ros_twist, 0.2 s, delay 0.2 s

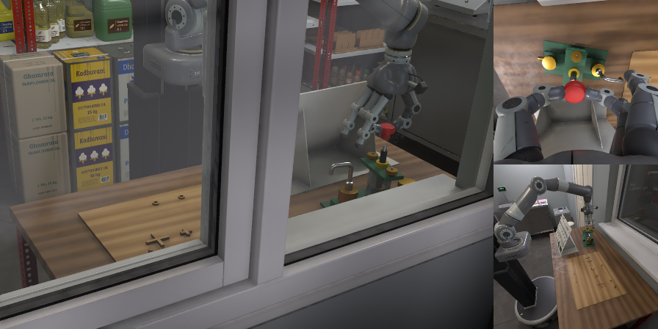R 736 172 1042, 0 0 -100, -11 -99 0, 30, tips 0 -29 157, 30 94 176, 0 24 159, -30 97 176. Base. Camera 1800 -945 1641, -75 51 -43, 54 84 6

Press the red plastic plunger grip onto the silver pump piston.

twist: {linear: {x: 0.000, y: 0.000, z: 0.000}, angular: {x: 0.00, y: 0.00, z: 0.00}}
gripper: {position: 0.015}
thumb: {thumb_x: 0.000, thumb_y: 0.000, thumb_z: 0.000}
index: {index_x: 0.000, index_y: 0.000, index_z: 0.000}
middle: {middle_x: 0.000, middle_y: 0.000, middle_z: 0.000}
ring: {ring_x: 0.000, ring_y: 0.000, ring_z: 0.000}
cmd_vel: {linear: {x: 0.000, y: 0.000}, angular: {z: 0.00}}
